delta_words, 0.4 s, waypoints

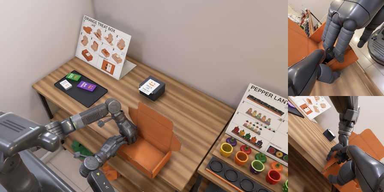R -141 1099 665, 37 85 38, 36 -51 78, 55, tips 15 12 124, 22 83 125, 3 81 125, -13 82 122, -27 85 109. L -97 1139 729, -4 100 4, -76 -6 64, 5, tips 15 -38 123, 21 -58 124, 4 -58 125, -13 -58 121, -27 -58 109. Base. Camera 1958, 0 74 68, 100 1 0

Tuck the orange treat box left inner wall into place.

R right 7 up 12 near 5 tipaway 0 close 1t500500500i499498500m502501500l500499500 L away 1 tipaway 0 close 5t498489496i500508497m500505498r500501499l500500500 B500500500
